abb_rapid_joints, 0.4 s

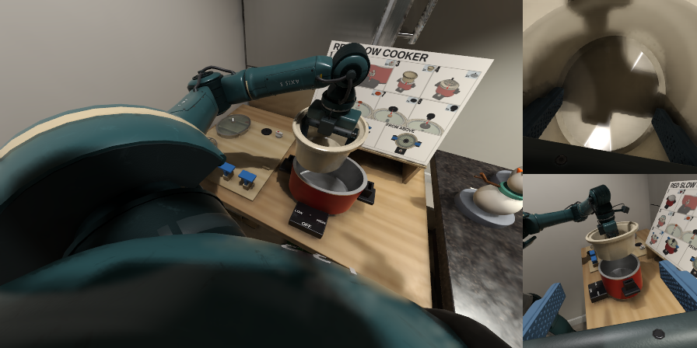R joints 59 27 -13 69 -64 103 -57, 522 -167 341, -17 97 -18, 99 17 0, 110. L joints 78 51 -67 107 -98 104 70, 456 244 183, 6 3 -100, 30 -95 -1, 103. Torso joints 458. Base. Head 50 49. Camera 80 61 503, 42 51 -75, 77 -64 0
T_ROB_R: MoveAbsJ [58.6,26.8,-12.6,68.7,-63.6,102.9,-57.1], vmax, fine, tool0;
T_ROB_R: g_MoveTo 110.0;
T_ROB_L: MoveAbsJ [77.5,51.4,-67.0,107.1,-97.6,104.1,70.3], vmax, fine, tool0;
T_ROB_L: g_MoveTo 103.3;
Set_torso [457.8];
Set_base [0.0,0.0,0.0];
Set_head [50.2,48.6];

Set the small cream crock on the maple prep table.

T_ROB_R: MoveAbsJ [58.3,26.9,-12.5,69.0,-63.6,102.8,-57.2], vmax, fine, tool0;
T_ROB_L: MoveAbsJ [83.3,35.0,-74.2,100.3,-97.0,102.5,81.8], vmax, fine, tool0;
T_ROB_L: g_MoveTo 110.0;
Set_torso [459.1];
Set_base [-0.2,0.2,0.0];
